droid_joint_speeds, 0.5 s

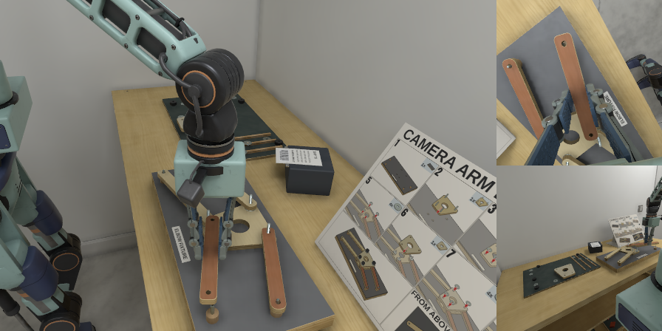R joints 61 53 18 70 -16 60 -114, 417 -480 111, 0 1 -100, -95 31 1, 24. Torso joints 440. Base. Camera 302 -897 541, 33 78 -53, 93 -36 5

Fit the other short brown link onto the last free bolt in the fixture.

[-0.02, 0.06, -0.01, -0.05, -0.01, -0.01, 0.01, 0.89, 0.000, 0.000, 0.000, 0.000]
